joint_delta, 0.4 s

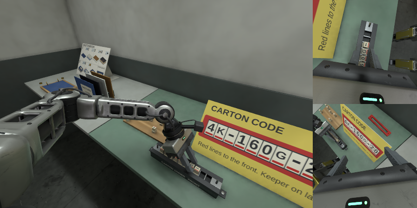R joints 72 73 -40 106 -75 86 -15, 447 -291 314, 40 47 -79, 77 -64 0, 110. L joints 70 45 -86 106 -82 57 -45, 402 61 55, -8 -57 -82, -99 13 0, 27. Torso joints 403. Base. Head 29 34. Camera 118 42 475, 73 40 -55, 48 -88 0

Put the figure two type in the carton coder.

L508502505505505508506499 B500500500
